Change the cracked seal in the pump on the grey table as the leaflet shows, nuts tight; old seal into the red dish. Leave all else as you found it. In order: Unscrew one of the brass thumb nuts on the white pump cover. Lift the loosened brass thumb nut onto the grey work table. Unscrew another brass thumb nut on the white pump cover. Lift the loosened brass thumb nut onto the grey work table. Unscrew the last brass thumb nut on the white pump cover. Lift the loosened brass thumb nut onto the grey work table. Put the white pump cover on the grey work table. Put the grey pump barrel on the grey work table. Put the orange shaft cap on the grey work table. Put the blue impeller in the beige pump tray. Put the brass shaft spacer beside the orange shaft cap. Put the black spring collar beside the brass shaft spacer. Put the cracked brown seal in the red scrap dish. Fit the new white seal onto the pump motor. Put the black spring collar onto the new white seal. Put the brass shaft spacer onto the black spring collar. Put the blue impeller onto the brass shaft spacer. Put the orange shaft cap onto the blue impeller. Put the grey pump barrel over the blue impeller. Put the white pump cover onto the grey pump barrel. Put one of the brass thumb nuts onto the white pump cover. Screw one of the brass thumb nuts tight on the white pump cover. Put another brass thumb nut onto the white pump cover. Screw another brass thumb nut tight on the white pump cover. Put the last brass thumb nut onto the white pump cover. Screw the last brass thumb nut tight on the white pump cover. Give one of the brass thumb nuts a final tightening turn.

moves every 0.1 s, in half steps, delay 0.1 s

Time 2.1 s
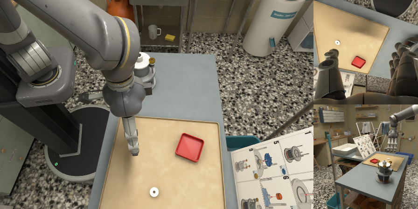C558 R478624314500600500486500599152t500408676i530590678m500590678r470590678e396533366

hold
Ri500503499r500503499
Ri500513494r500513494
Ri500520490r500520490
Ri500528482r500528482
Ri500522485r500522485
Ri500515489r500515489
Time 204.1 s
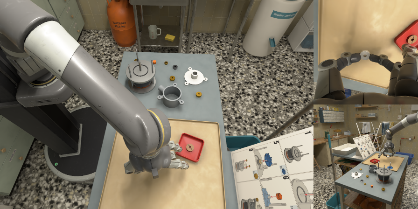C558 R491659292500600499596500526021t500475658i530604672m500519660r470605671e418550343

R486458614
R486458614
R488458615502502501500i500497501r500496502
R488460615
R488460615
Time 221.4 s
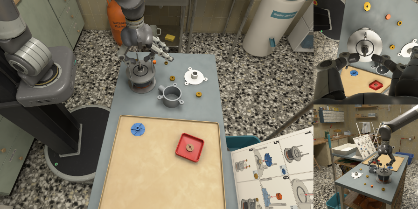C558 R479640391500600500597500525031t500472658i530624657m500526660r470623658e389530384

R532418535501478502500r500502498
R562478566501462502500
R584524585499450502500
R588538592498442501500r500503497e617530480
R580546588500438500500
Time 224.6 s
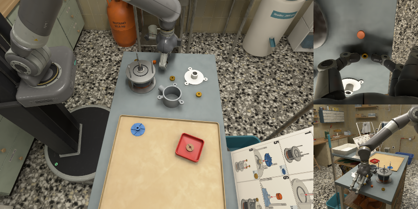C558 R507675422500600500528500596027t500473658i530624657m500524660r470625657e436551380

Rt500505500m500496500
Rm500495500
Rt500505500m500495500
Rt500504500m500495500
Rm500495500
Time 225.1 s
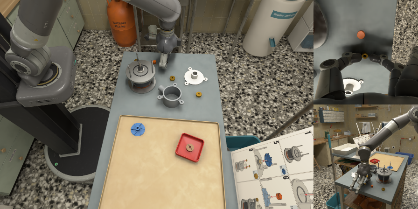C558 R507675422500600500528500596018t500478658i530625657m500519660r470625657e436551380

Rt500503500m500495500
Rt500504499m500495500
Rt500504499m500495500
Rt500504499m500495500
Rt500501499m500498499
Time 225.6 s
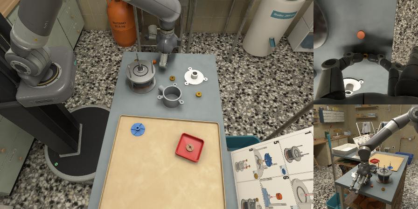C558 R507675422500600500527500596009t500481659i530625657m500514661r470625657e436551380

Rt500503497i500495504m500495496r500495504
Ri500493506m500494496r500493506
R500498500t500505497i500493506m500492496r500493506
R500484500t500506497i500492506m500491496r500492506
R500464500500502500500i500492506r500492506
R499440498500510500500t500507497i500492506m500490495r500492506
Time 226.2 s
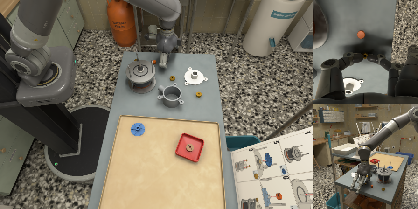C558 R507672422500600500528500596009t500481658i530616664m500513660r470615664e434550380

R497422497500522500500i500492505m500489494r500492505
R494402493500536500500i500492505r500492505
R489388489498546501500t500507496i500492505r500492505
R478384479499554502500i500492505r500492505
R468390467501560502500
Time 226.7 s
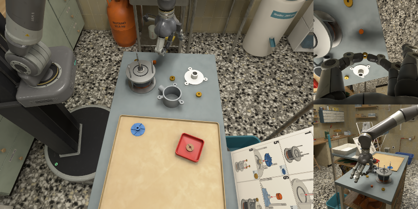C558 R506650420501600500551500586009t500481659i530605671m500513660r470605671e423542382

R453406449501564502500
R438424434501562502500
R432450425501556502500
R429474424499548502500
R435490431499536502500
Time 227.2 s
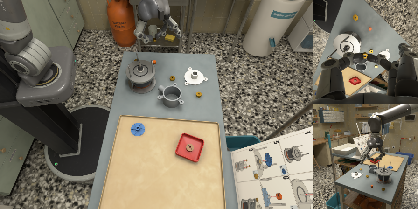C558 R490626403501600500592499540009t500481659i530599675m500513660r470599675e393531384

R444500441499524502500
R461514455499514502500
R476526471
R488524487
R497514497
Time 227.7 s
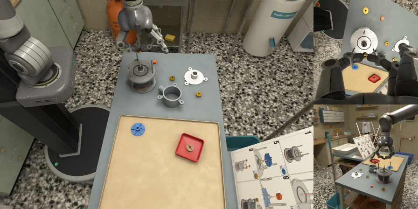C558 R479629391501600500597499524009t500481659i530599675m500513660r470599675e384530385

R500508500
hold
hold
R500500500
hold
hold
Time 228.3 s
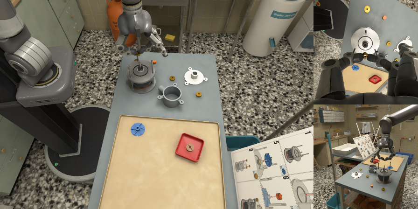C558 R479630391500600500597500525009t500481659i530599675m500513660r470599675e385530385

hold
R498516501
R500532500
R500538500
R500536500
R501528502
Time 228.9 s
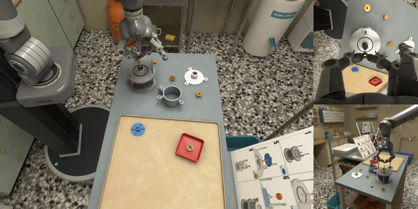C558 R479636391500600500597500525009t500481659i530599675m500513660r470599675e387530385

R501518502
R498512501
R499510498
R500514500
R500520500
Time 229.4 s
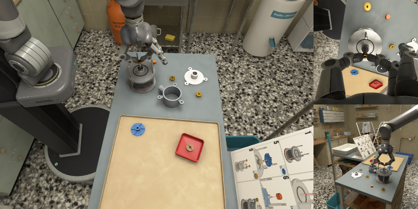C558 R478641391500600500597500525009t500481659i530599675m500513660r470599675e389530384

R500526500
R500528500
R500522500
R500514500
R500506500
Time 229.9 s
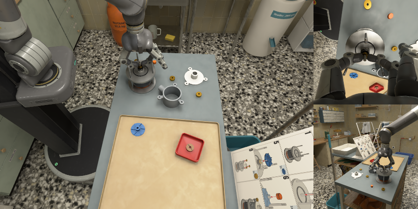C558 R479648391500600500597500525009t500481659i530599675m500513660r470599675e392531383

R500502500
R500502500
hold
hold
Rt500504498m500495498
